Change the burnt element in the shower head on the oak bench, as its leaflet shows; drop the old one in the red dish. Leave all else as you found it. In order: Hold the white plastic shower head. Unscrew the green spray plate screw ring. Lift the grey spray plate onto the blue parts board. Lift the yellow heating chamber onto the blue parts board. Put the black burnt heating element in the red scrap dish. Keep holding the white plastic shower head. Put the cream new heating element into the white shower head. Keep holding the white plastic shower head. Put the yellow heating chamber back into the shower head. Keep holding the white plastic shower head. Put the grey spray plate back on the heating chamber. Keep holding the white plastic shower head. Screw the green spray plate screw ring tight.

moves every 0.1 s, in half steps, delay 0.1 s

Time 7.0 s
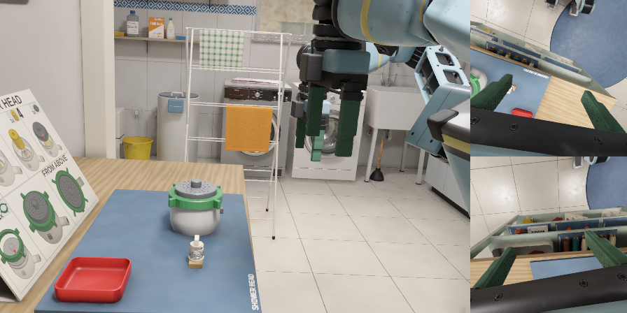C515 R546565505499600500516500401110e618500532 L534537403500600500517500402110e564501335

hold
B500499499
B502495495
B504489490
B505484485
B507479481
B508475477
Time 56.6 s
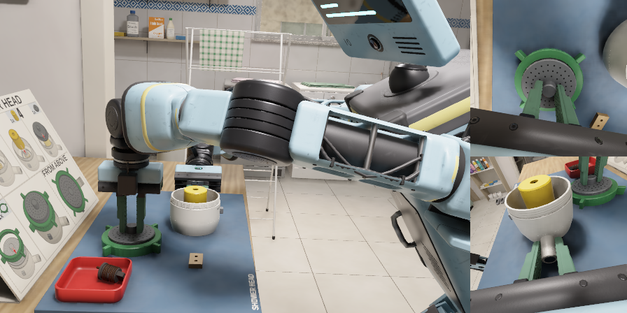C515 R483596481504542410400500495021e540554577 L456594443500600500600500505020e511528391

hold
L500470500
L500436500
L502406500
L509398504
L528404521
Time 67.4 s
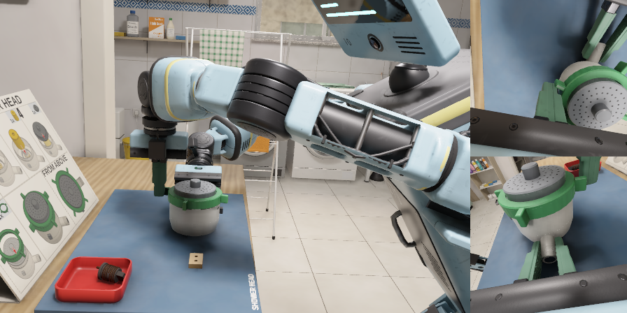C515 R483596481504542409400500496021e540553577 L465583466501600500600499505000e514522407

L559502580
L582502551
L591502524
L576500502
L553500494
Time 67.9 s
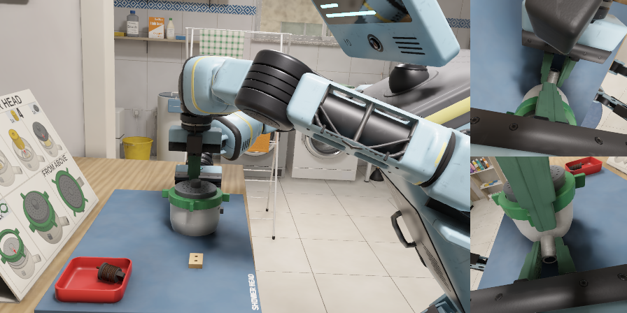C515 R483596481504542410400500495021e540554577 L483583484499600500600501504000e516519416

L528500495
hold
L502500500
hold
hold
L504500499
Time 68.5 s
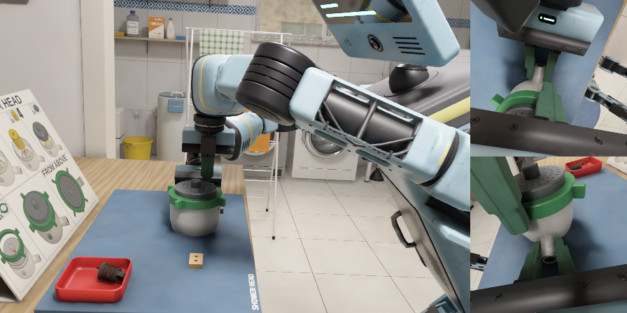C515 R483596481504542410400500495021e540554577 L488583483500600500600500504000e516517412

L509500496
L511500497
L511500497
L513500497
L514500495
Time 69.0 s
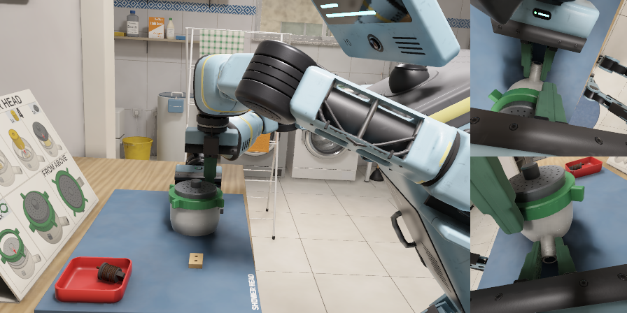C515 R483596481504542410400500495021e540554577 L490583482500600500600500505000e516516411

R500500500500500500500 L500500500500500500500
L497500503
hold
hold
hold
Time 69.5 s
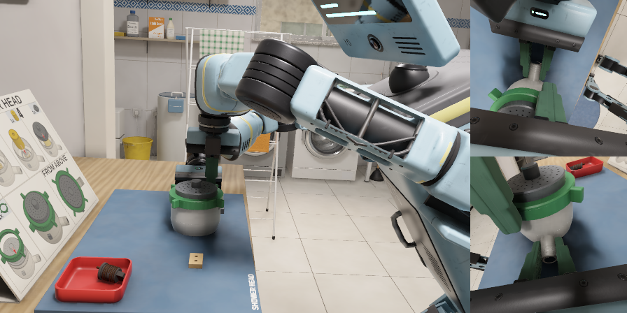C515 R484596481505542410400500495021e540554577 L491583482499600500600501504000e516516410

hold
R500500500500500500531 L501474502
L503444503500500498540
L506426493500500500540
R501498504 L508426477498500500540
R501488523 L511440447500500500540
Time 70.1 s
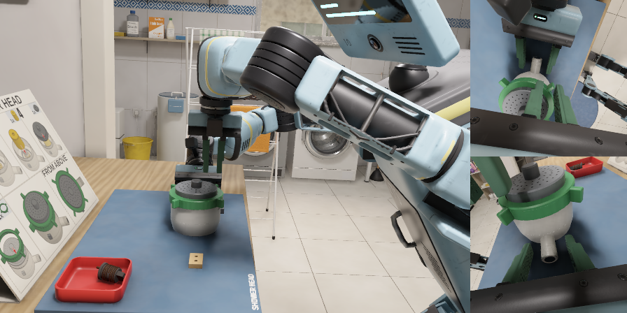C515 R484596481505542410400500495052e540554577 L491572481499600500600501505025e518512410

R497478547 L514458419500500500528
R498468559 L517468405e511466404
R497460561 L517470403
R497442561 L518470401
R498428557 L518472401e510506401
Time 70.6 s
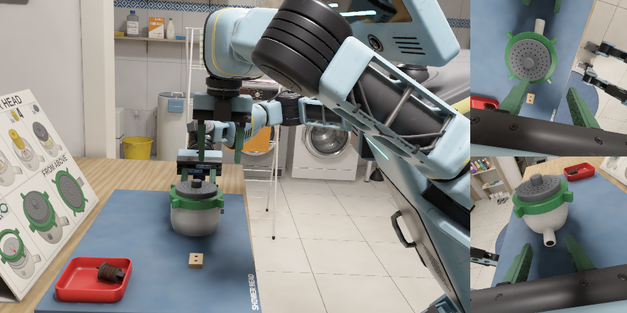C515 R483588494504542410400500495052e545550582 L496561459499600500600501504060e521503389

R499430547 L517472403e513512404
R498446533 L516474407
R500470516 L515478423
R501488506 L509484445
L503492470e504512474
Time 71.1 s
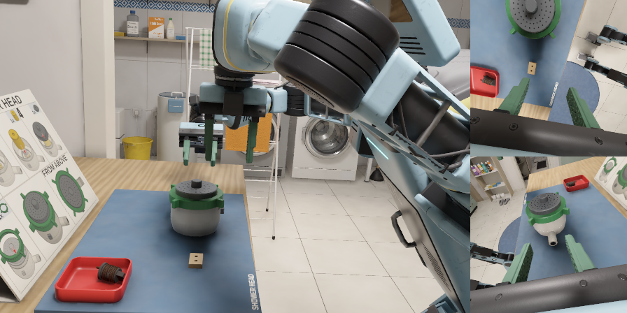C515 R483574503504542410400500495052e550543586 L500554436499600500600501505060e526504365

Le498510493
hold
hold
hold
hold
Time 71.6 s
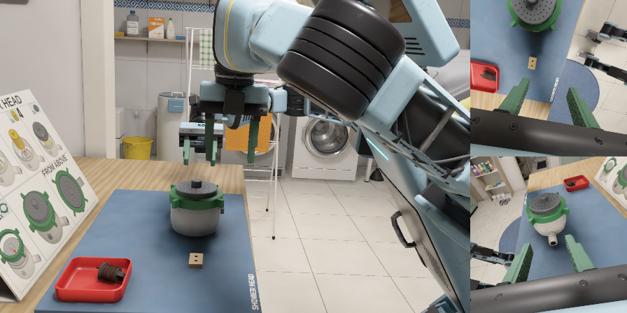C515 R483574503505542410400500495052e550543586 L501553434500600500600500505060e527505362

hold
hold
hold
hold
hold
